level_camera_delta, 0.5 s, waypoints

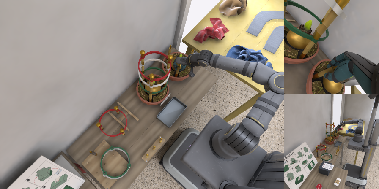R 191 959 559, 0 100 0, -78 0 62, 12, tips 13 26 105, 21 51 106, 5 51 105. Base. Camera 1106, -1 92 39, 100 2 0

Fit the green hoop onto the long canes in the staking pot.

R506403484501494501516t500494500i499508500m500507500 B500500500
